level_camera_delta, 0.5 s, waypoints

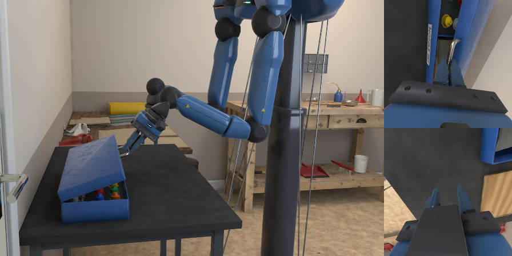R -165 349 1584, -10 99 -2, -97 -10 -23, 42. L -205 312 1286, -61 77 -15, -75 -63 -19, 10. Base. Camera 455, 1 18 98, 100 -3 0

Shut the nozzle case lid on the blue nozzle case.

R500500500 L513539504499500502498 B500500500
